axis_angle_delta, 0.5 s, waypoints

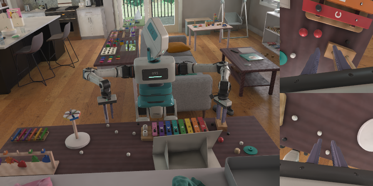R 440 -350 889, 0 0 -100, 19 -98 0, 29. L 490 433 853, 0 -1 -100, -92 -39 0, 41. Base. Camera 1961 -49 1830, -89 -4 -45, -1 100 -7

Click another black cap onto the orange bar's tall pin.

right position: 0.0 0.0 0.0
left position: 2.5 4.3 -3.6; rotation: 0.01 0.00 1.00 33.1
